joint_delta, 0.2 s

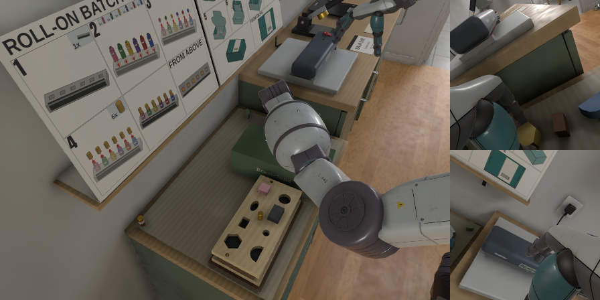R joints 94 74 -94 121 45 -56 63, 631 -346 283, 4 0 -100, 100 -2 4, 119, tips 21 -14 152, 30 130 154, 6 130 155. L joints 57 15 -57 70 67 -56 -41, 717 -96 35, 1 -4 -100, -25 97 -4, 20, tips 21 -28 153, 23 -83 155, 8 -54 92. Torso joints 535. Camera 357 695 783, 45 -55 -70, -79 -62 -2

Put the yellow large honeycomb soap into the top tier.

Rt500500500i500500500m500500500 L501502500505499497504484t501490498i501509497m500501497
